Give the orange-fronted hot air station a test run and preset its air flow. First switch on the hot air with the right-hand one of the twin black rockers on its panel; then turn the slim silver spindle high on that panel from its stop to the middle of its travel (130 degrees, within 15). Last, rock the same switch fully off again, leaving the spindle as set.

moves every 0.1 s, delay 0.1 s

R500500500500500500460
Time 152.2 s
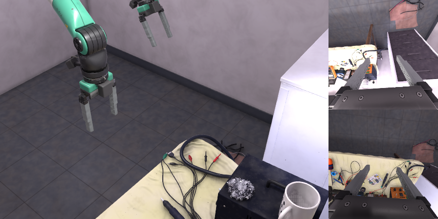C539 R454666442500600500563500577080e424562473 L495665554537588470564500577080e430584608

R512504502498503495460e494512510
R531510505495508486460
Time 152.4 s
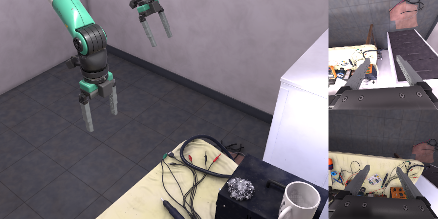C539 R454666442500600500564500577078e424562473 L495665554537588470564500577080e430584608

R551514508492514475460
R564512510490519467460
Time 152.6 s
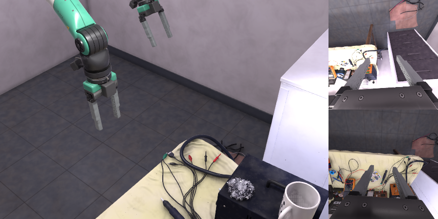C539 R460668443509599496568496574049e423565476 L495665554537588470563500577080e430584608

R564504509490523462460
R557494508491526460500
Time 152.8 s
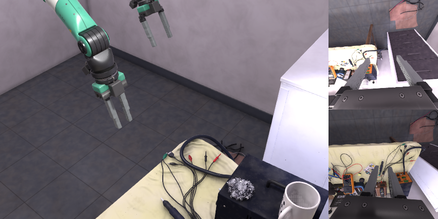C539 R471670444528595488574487566020e421569481 L495665554537588470563500577080e430584608

R546484506493528458500
R532472504494531456500
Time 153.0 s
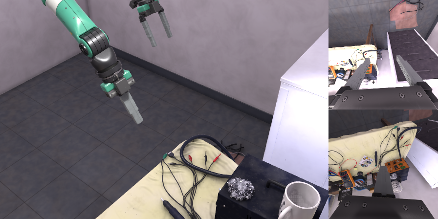C539 R481669446547585477579472555000e418574487 L495665554537588470563500577080e430584608

R518462502496534453500
R494451499497538450500
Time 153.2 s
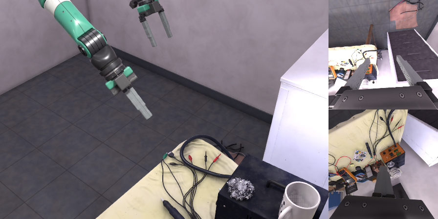C539 R486666446559574467579458545000e414579494 L495665554537588470563500577080e430584608

R470444495498541449500
R442443493499542451500
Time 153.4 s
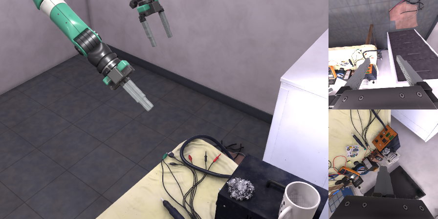C539 R486656446570549447568431525000e408583500 L495665554537588470564500577080e430584608

R422445492499541454500
R410451493498539458500
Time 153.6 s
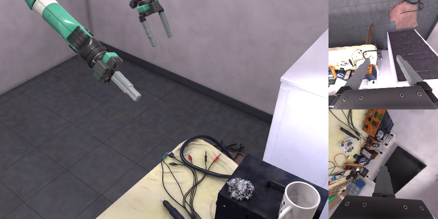C539 R476646445565529430549414510000e399586508 L495665554537588470564500577080e430584608

R404458494498536463500
R409467497497531469500
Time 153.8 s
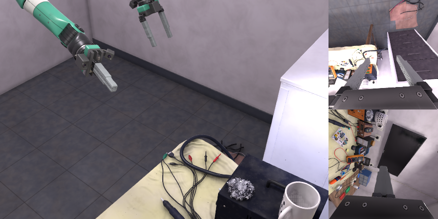C539 R460638444552514416528404501000e389588513 L495665554537588470564500577080e430584608

R419474499497526476500
R446484500498518484500
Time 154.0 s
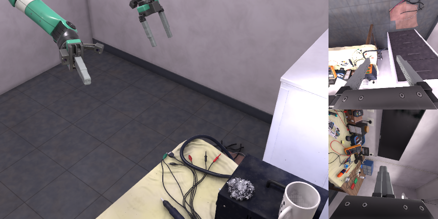C539 R448633443541507409514401499000e381588517 L495665554537588470564500577080e430584607

R472492500
hold
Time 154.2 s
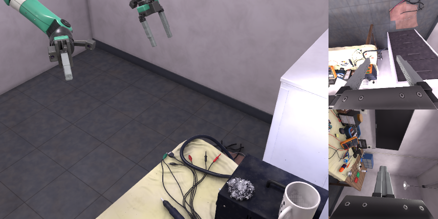C539 R435630444529501404501400499000e377587518 L495665554537588470564500577080e430584607

hold
hold
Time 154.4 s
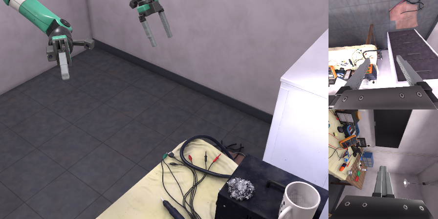C539 R434629444527501404500400499000e376587518 L495665554537588470564500577080e430584608

hold
B503498506
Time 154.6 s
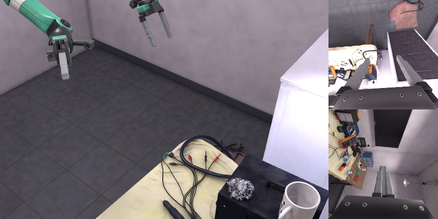C539 R434629444527500404500400500000e376587518 L495665554537588470564500577080e430584608

B509495517
B517491530
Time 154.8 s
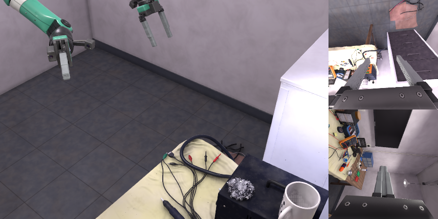C539 R435629443528500404500400500000e377587518 L495665554537588470563500578080e430584607

B524487543
B530483554
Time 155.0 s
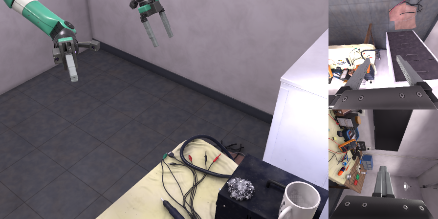C539 R442629440533500406500400500000e380587513 L497665554539588472559500581080e429584605

B535481564
B540480571
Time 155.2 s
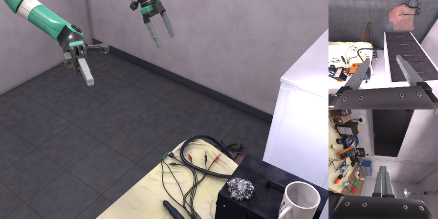C539 R454629435540500409500400500000e385587504 L499665554541588475552500585080e428584599

B543479576
B544478579
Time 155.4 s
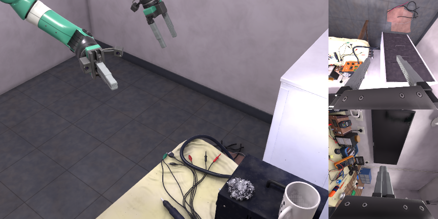C539 R471629431550500413500400500000e394587492 L503665554543588480542500591080e427584591

B544477579
B543478577
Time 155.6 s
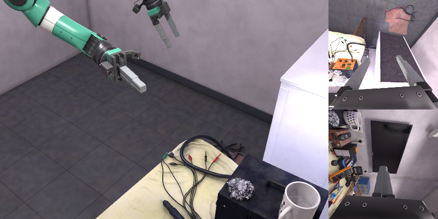C539 R489629429560500420500400500000e406587481 L506665554545588485532500595080e426584583

B541479573
B537481566
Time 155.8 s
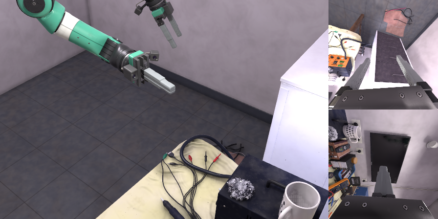C539 R506629428568500427500400500000e418587470 L510665554547588490521500598080e427584574

B531484557
B525487546
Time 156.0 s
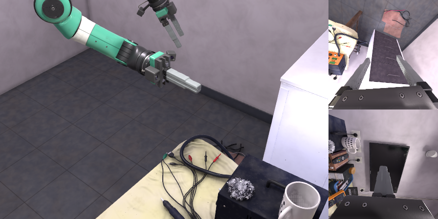C539 R521629429575500434500400500000e430587463 L513665555548588494512500599080e428584567

B519490534
B512493521
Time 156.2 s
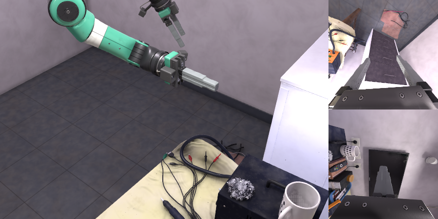C539 R531629431579500439500400500000e439587458 L515665557548588498505500600080e430584562

hold
hold
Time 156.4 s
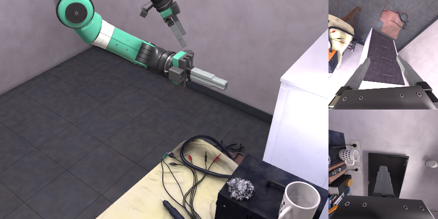C539 R535629432581500441500400500000e443587456 L516665557548588499503500600080e431584559

B500500500
R500501500 L500501500
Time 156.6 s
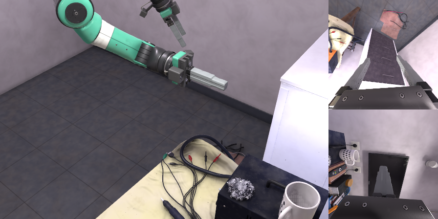C539 R534629432580500441500400500000e444587456 L515665557548588499503500600080e431584559

R501503500e500504500 L501504500e500504500
R500508500e500508500 L500508500e500508500
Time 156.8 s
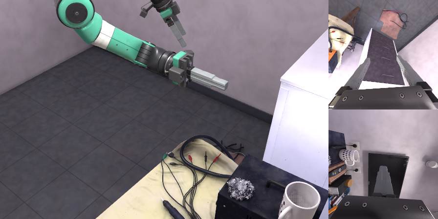C539 R535629432581500441500400500000e444587456 L515665557548588499503500600080e431584559

R500513500e500513500 L500513500e500513500
R500517500e500517500 L500516500e499517500
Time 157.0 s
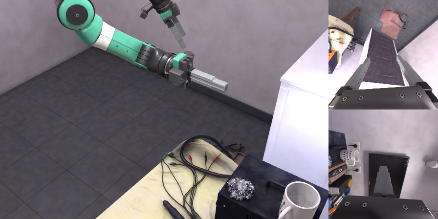C539 R535631432581500441500400500000e444588456 L515667557548588499503500600080e431585559

R500521500e500522500 L500521500e500521500
R500525500e501524500 L500525500e500524500
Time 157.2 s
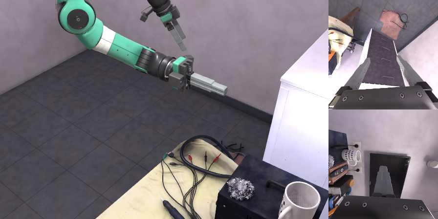C539 R535633432581500441500400500000e444591456 L515669557548588499503500600080e431588559

R500529500e504525501 L500529500e502526500
R500530500e505525502 L500530500e502526500
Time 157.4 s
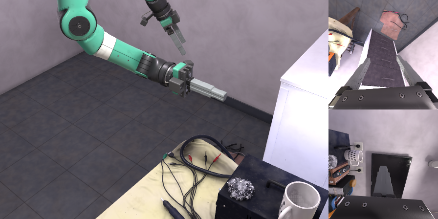C539 R535639432581500441500400500000e444595456 L515675557548588499503500600080e431592559

R500527500e503525501 L500527500e501525500
R500525500e500525500 L500525500e500524500
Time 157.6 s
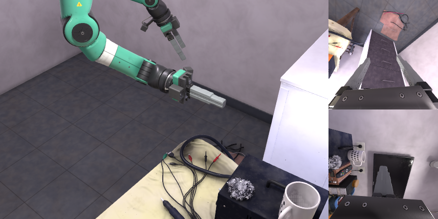C539 R535645432581500441500400500000e445600456 L515680557548588499503500600080e432597559

R500524500e499525500 L499524500e499525500
R500526500e501526500 L500526500e500526500
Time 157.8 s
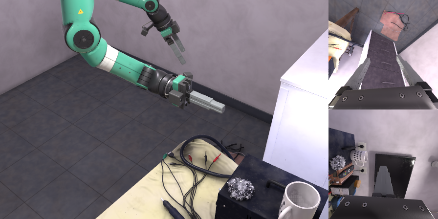C539 R535649432581500441500400500000e445604456 L515685557548588499503500600080e432601559

R500525500e500526500 L500525500e500526500
R500525500e500526500 L500526500e500526500
